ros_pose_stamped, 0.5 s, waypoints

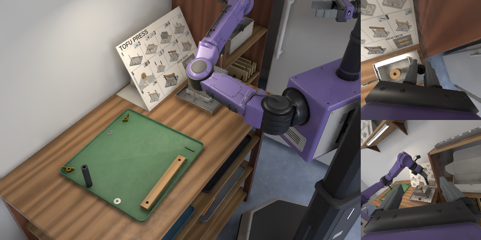R 404 -208 378, 60 80 -7, 78 -60 -18, 94. L 608 76 239, 46 -3 -89, -5 -100 1, 21. Base. Camera -496 879 1055, 63 -34 -70, -47 -88 0
right_pose: {position: {x: 0.4039, y: -0.2083, z: 0.3783}, orientation: {x: -0.680, y: -0.269, z: -0.580, w: 0.358}}
right_gripper: {position: 0.0940}
left_pose: {position: {x: 0.6083, y: 0.0757, z: 0.2391}, orientation: {x: 0.971, y: -0.022, z: 0.239, w: 0.008}}
left_gripper: {position: 0.0209}
base: {forward: 0.0000, left: 0.0000, turn_left: 0.000}

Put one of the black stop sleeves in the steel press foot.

right_pose: {position: {x: 0.4038, y: -0.2081, z: 0.3784}, orientation: {x: -0.680, y: -0.269, z: -0.580, w: 0.358}}
left_pose: {position: {x: 0.6090, y: 0.0752, z: 0.1639}, orientation: {x: 0.971, y: -0.022, z: 0.239, w: 0.008}}
left_gripper: {position: 0.0000}
